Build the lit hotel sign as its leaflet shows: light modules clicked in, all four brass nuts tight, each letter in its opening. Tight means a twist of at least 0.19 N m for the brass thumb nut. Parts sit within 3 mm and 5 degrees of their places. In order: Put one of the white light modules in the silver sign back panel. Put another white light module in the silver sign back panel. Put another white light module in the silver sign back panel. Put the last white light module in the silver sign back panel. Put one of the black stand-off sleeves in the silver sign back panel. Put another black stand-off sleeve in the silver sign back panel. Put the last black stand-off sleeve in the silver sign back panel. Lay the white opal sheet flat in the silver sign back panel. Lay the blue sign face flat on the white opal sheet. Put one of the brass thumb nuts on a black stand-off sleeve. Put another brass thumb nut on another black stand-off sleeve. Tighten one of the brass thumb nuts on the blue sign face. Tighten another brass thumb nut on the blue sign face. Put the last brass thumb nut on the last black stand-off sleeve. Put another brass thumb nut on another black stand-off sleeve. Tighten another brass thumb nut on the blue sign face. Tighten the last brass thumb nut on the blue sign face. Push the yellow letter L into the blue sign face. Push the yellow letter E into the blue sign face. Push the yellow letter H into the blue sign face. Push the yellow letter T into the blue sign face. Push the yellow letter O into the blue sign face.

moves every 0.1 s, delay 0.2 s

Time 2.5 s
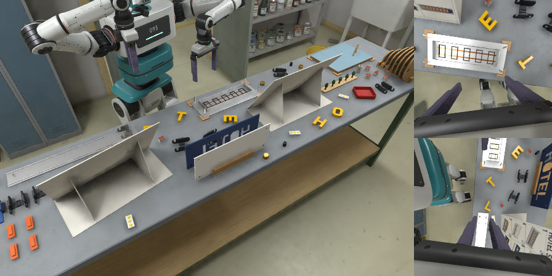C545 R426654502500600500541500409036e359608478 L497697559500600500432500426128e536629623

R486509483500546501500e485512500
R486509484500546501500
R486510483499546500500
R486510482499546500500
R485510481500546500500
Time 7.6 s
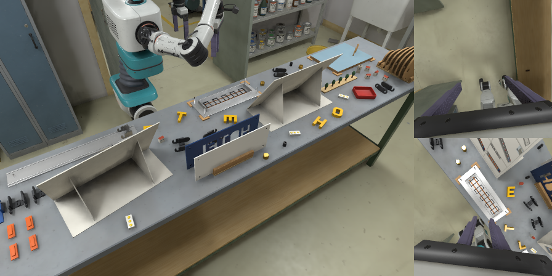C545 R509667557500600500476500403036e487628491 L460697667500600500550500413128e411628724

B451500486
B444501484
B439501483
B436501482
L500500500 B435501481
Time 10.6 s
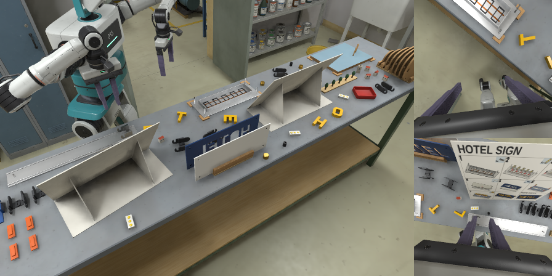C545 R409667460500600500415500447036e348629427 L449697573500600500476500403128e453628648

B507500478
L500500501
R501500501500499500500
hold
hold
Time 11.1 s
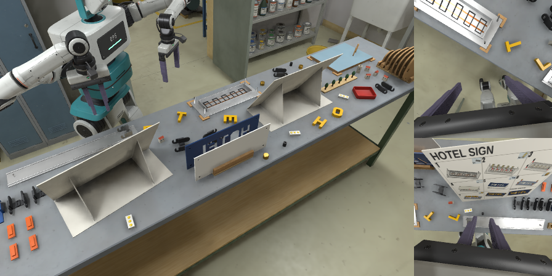C545 R402667454500600500410500457036e338629427 L455697561500600500466500406128e467628636

hold
hold
hold
B496500497
B486500489
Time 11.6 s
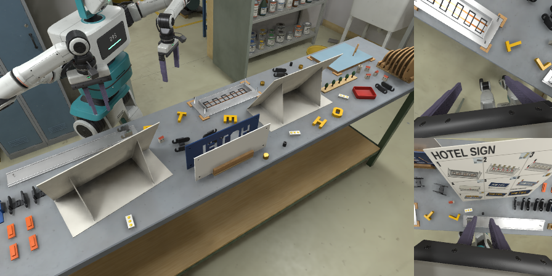C545 R402667454500600500410500456036e338628428 L454697562500600500466500406128e466628636

B474500481
B470501478
B478501483
B494500493
B510500500
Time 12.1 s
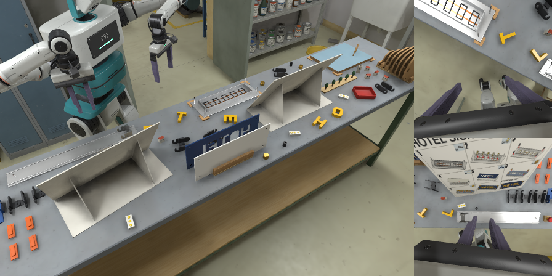C545 R386667456500600500408500461036e323628432 L444696561500600500461500408128e461628634

B517500502
B513500501
B509500505
B513500517
B520500527
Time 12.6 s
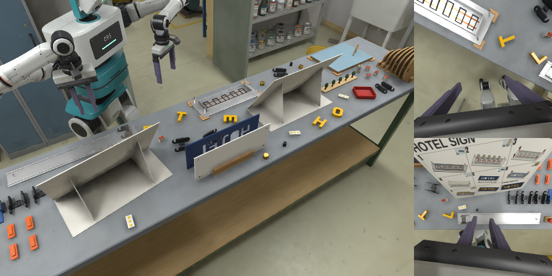C545 R391667454500600500408500461036e324628431 L449697558500600500461500408128e464628632

B520500526
B511500514
hold
hold
hold
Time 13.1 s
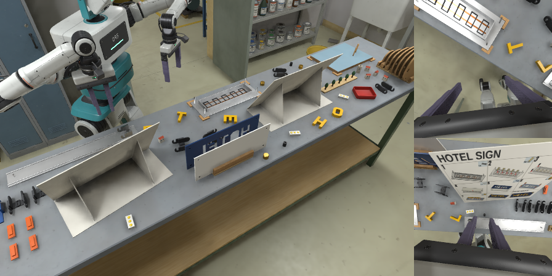C545 R406667454499600500411500454036e341628426 L456697562500600500467500406128e467628637

hold
hold
hold
R505497492499499499500 L507501504500503500460
R511493483498498497500 L516504507500506500460
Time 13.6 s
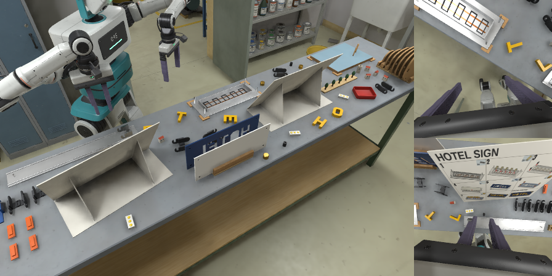C545 R404667454500600500411500455036e341628427 L455697562500600500467500406128e466628637

R515490476496497496500 L524508511500511500460
R517488471495497495500 L527512513500515500500
R520485464494497495500 L528515513500516500500
R522484458493496495500 L527516512500515499460
R522484454492495496500 L522514510500512499460
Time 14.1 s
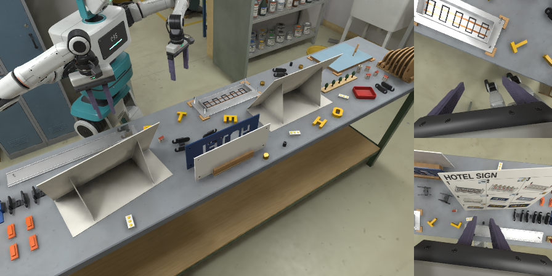C545 R412662442507600495413503451036e342627427 L466701567499600500450499413101e466632642

R522485453492495496500e507489502 L517511508500508500465
R521488451493496497500 L509506505
R520493450493497498500 L503502502500501499500
R518503450495497499500
R516513452498498501500
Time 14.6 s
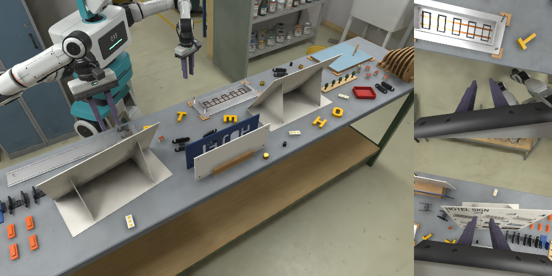C545 R423654417513598484418502444036e346622427 L475707572499600500437499423036e465637646

R512525457501499502500
R509534462503501503500
R505540468504502503500
R503544472505503504500e517505499
R502546475506504503500
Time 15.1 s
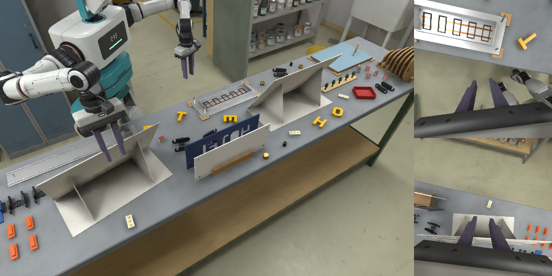C545 R430666394510599486418500442036e355622427 L475707572500600500437500423036e465637646

R502547477506504503500
R500548479505505503500
R499546481504506502500
R499542484503505501500
R499536486502504501500
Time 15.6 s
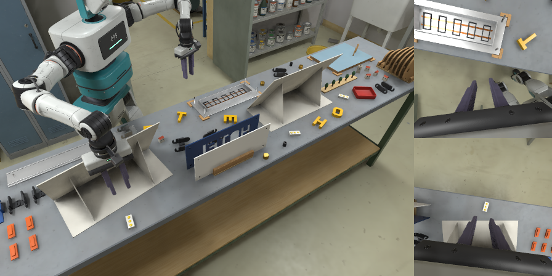C545 R430691381502600497414500449036e366627427 L475707571500600500437500423036e465637646

R499528489501504501500
R500521492500503501500
R500512495500502500500
hold
hold
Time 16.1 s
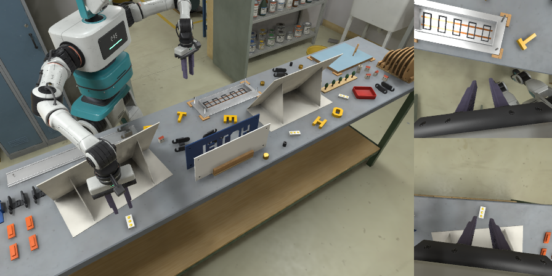C545 R430707375500600500411500455036e375635427 L475707571500600500437500423036e465637646

hold
R501491504500498499500 L500494504500492500528
R502482508500496498500 L500488508499482500500
R503473513500494497500 L500483511498473499500
R504468516501493496500 L499481513497467500500e490492516
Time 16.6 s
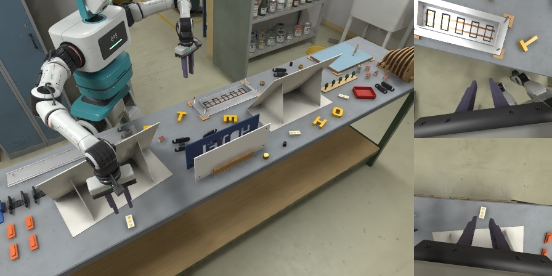C545 R430705376501600500411501454036e375635427 L475705572500600499444500417036e464636647

R505461520500492495500 L500479514497460500500e488490519
R505457522499490494500 L500479515496455501500e487492518
R505454524498489494500 L500479514496453502500e487494519
R504455525497489494500 L500480514495452502500e486494518
R504456527496489494500 L500481514495452502500
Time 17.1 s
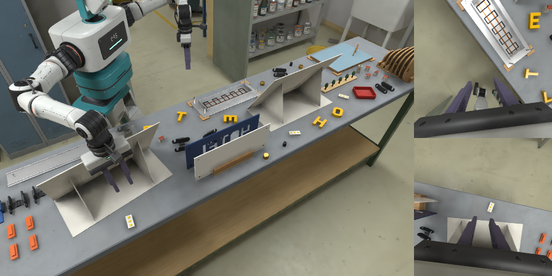C545 R433685386511599499420508440036e364628426 L475694580502600494512494401064e458632656

R502457529496488494500 L500482514495452503500
R502459531495486494500 L500482514495452504500
R501463534493485495500 L500481515494452505500
R498470538492483497500 L500482517494453506500
R495478542492480499500 L500482518494454506500e483499516
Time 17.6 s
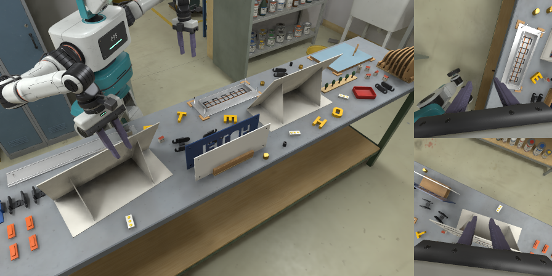C545 R434661402523597494438510422036e353625426 L475684587506599488585489449064e451631666

R493491545492478502500 L500484519495458505500e482500517
R491503545493477504500 L500487519495463505500
R490514544494477505500 L500491518496471505500
R490523542495477507500 L500495515497479504500
R491531540496478508500 L500498509499489502500
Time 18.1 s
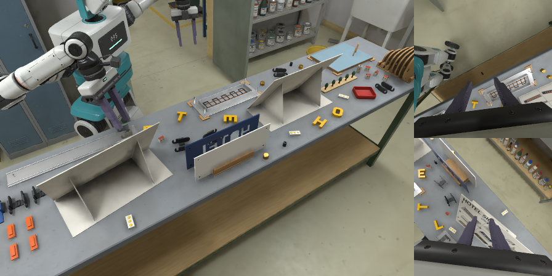C545 R431655425526596488472495404036e348625427 L475675598508598482597497525064e442632675

R492535537497479507500 L500500503500497500500
R492539534499479507500
R491540532500480508500e502503499
R491541531500481508500e504501499
R491540531501481507500e506502499
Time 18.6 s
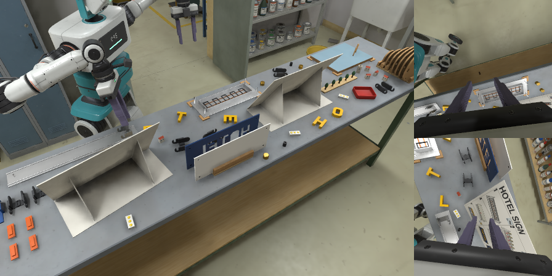C545 R426673445518598489514487402036e347629426 L475674601508598481592500539064e438634677

R491542530501482506500 L500500500
R491542529502482506500
R491541529502482506500
R491540527502483506500
R491536524503485505500
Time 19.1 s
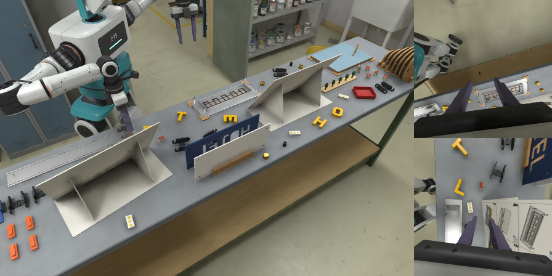C545 R421696462508600495548491413036e351630425 L475674601508598481592500539064e439633677

R492531521503487504500e513501500
R493525517503489503500e512500501
R496518513502492502500
R498510507501496501500
hold
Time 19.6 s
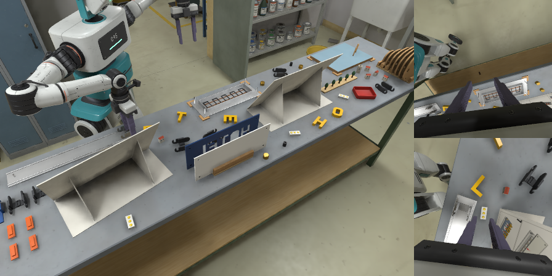C545 R417713473500600500569499427036e360631425 L475674601508598481592500539064e439634677

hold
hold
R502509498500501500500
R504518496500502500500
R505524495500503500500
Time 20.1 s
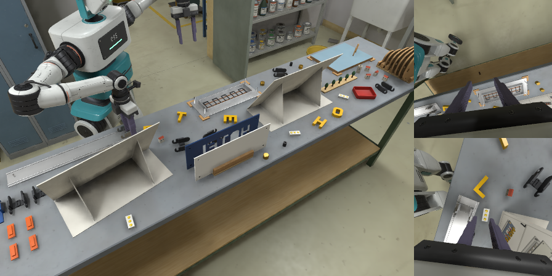C545 R417715474500600500570500429036e362631425 L475674601508598481592500539064e439634677

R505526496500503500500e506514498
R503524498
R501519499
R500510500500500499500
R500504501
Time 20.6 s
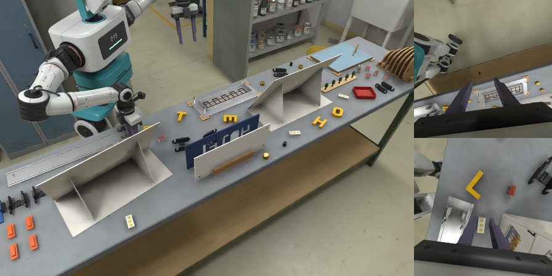C545 R419728472499600500567500426036e366636425 L475674601508598481592500539064e439633677

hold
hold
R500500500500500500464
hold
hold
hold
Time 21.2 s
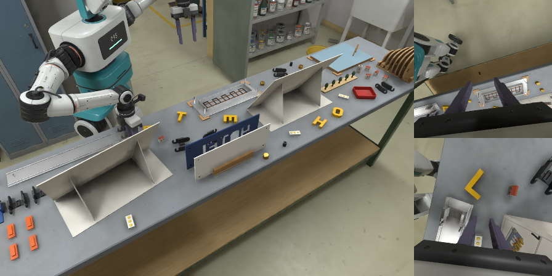C545 R419729472500600500567500426036e366638425 L475674601508598481592500539064e439633677

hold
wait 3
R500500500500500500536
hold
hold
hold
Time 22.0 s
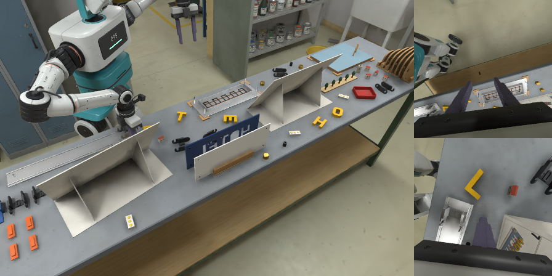C545 R419729472500600500567500426000e366638425 L475674601508598481592500539064e439633677

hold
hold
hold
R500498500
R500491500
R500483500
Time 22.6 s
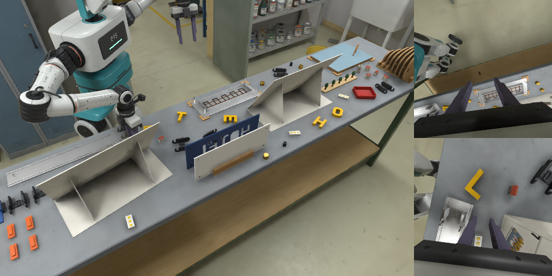C545 R419730472500600500567500426036e366638425 L475674601508598481592500539064e439633677

R500476500
R499472500
R500475500
R501482500
R501490500
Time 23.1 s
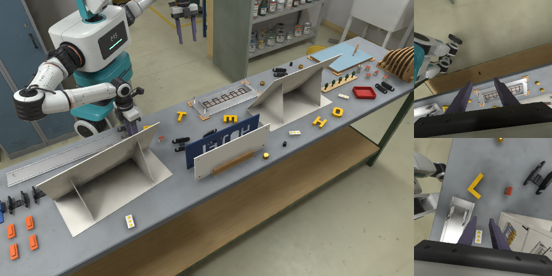C545 R418719472500600500567500426036e363635425 L475674601508598481592500539064e439633677

hold
hold
hold
R495496496
R490492492
